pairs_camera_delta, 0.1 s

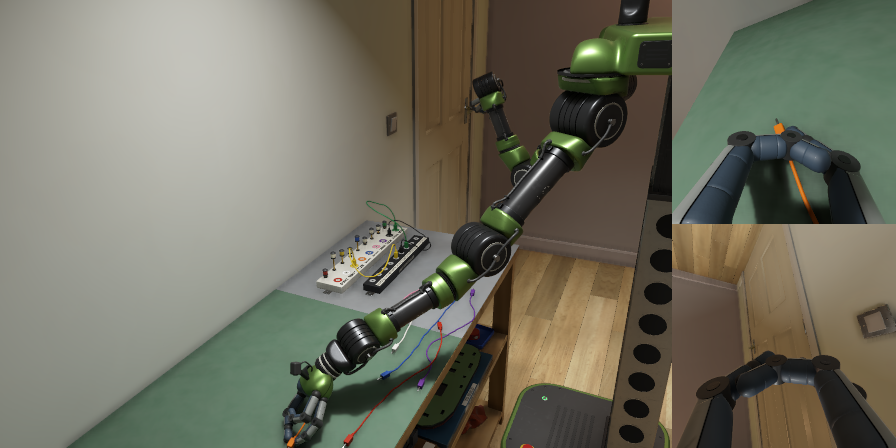R 557 -437 2011, -12 18 98, -99 3 -13, 0, tips 0 -17 145, 12 -21 97, -12 20 147. L -90 435 1072, -41 77 -49, -67 11 74, 0, tips 0 9 146, 12 21 97, -12 -10 144. Base. Camera 1624, -7 -92 -39

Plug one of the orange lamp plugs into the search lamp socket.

R: position x=+0 y=+0 z=-1 thumb thumb_x=+0 thumb_y=+0 thumb_z=+0 index index_x=+0 index_y=+0 index_z=+0 middle middle_x=+0 middle_y=+0 middle_z=-1 | L: position x=+2 y=-5 z=-3 rotation rx=+0.3 ry=+0.0 rz=-0.2 thumb thumb_x=+0 thumb_y=-11 thumb_z=-5 index index_x=+0 index_y=+0 index_z=+0 middle middle_x=+0 middle_y=+18 middle_z=-8 | base forward=+0 left=+0 turn_left=+0.0
